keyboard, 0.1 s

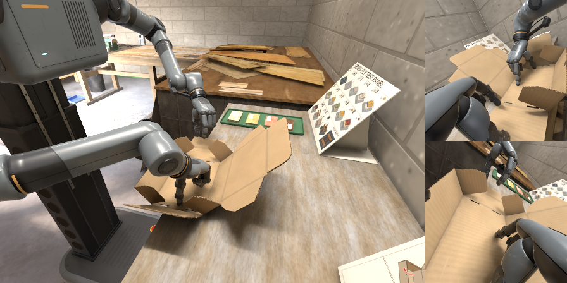R -56 439 436, 1 100 1, 58 -1 82, 71, tips 17 -13 121, 29 104 124, 6 44 75, -13 40 67. L -40 386 671, -3 94 -34, -56 27 79, 30, tips 17 -15 124, 26 -78 125, 6 -44 75, -13 -40 67. Base. Camera 454, 0 53 85, 100 0 0

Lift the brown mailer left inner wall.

R> x15 L> a1 f3 w7 k1 e2 l1 x1
